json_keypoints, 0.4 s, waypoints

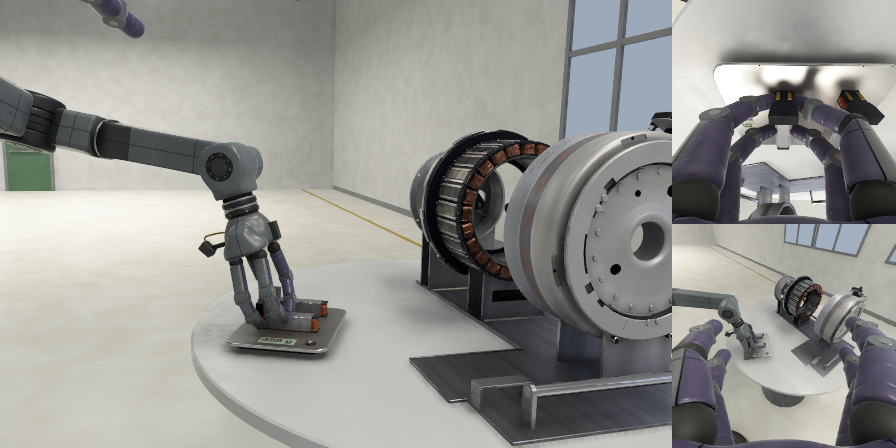R 471 -78 472, 62 73 -29, 78 -62 10, 151, tips 22 -87 176, 22 87 176, -22 87 176, -22 -87 176. L 580 312 43, 27 -13 -95, 42 91 0, 17, tips 22 17 175, 22 -19 175, -22 -18 175, -22 18 175. Camera 463 -589 336, 24 96 -15, 97 -24 1
{"right": {"points": [397.1, -166.0, 507.3, 404.4, -25.4, 463.5, 538.0, -131.1, 481.4], "thumb": [22.1, -87.4, 176.0], "index": [22.1, 87.2, 176.1], "middle": [-22.1, 87.2, 176.1], "ring": [-22.1, -87.2, 176.1]}, "left": {"points": [547.2, 328.3, 156.9, 587.9, 329.1, 42.5, 572.2, 295.6, 42.6], "thumb": [22.1, 17.4, 174.9], "index": [22.1, -18.8, 174.9], "middle": [-22.1, -18.3, 175.2], "ring": [-22.1, 17.9, 175.2]}}

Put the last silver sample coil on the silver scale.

{"right": {"points": [397.1, -166.2, 507.3, 404.3, -25.7, 463.5, 537.9, -131.3, 481.4]}, "left": {"points": [547.3, 328.4, 156.7, 588.2, 329.5, 42.3, 572.1, 295.2, 42.5], "thumb": [22.2, 19.2, 175.1], "index": [22.1, -20.6, 175.1], "middle": [-22.1, -20.1, 175.4], "ring": [-22.1, 19.7, 175.4]}}
